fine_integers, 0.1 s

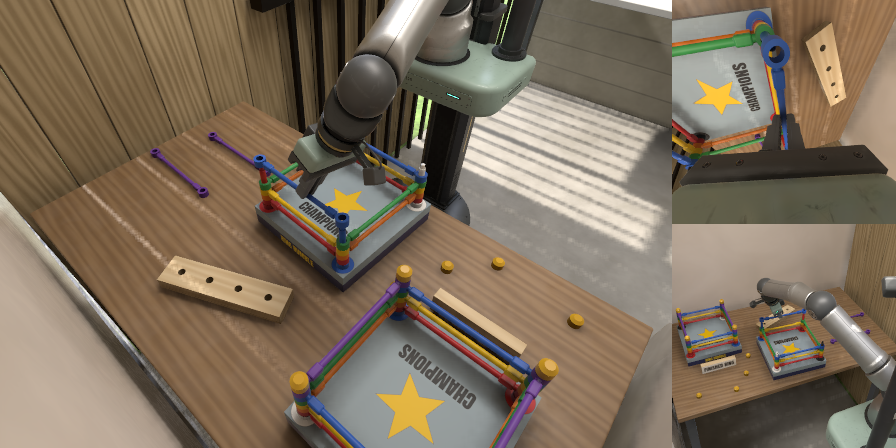R 697 147 180, 19 -39 -90, 97 -6 23, 8. Base. Camera 1035 531 654, -49 -46 -74, -67 74 -2
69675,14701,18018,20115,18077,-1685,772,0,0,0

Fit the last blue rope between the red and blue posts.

69683,14707,17217,20099,18098,-1803,0,4,19,0
